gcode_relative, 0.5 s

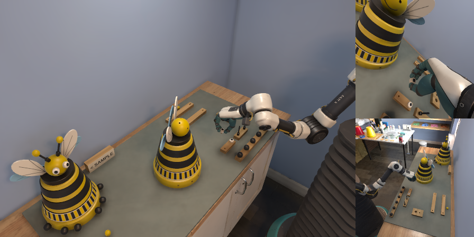R 514 -359 158, 10 -12 -99, 65 -74 15, 13, tips 15 33 124, 24 59 125, 7 62 125, -10 41 57, -21 40 52. Base. Camera 975 398 928, -25 -73 -63, -95 32 -1

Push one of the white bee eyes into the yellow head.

G91 G1 X62.3 Y19.8 Z71.1 A-15.9 B-10.6 C-2.5 S0.0
M100 (ring) 0.4 2.4 -1.5
M100 (little) -0.6 1.6 -1.4
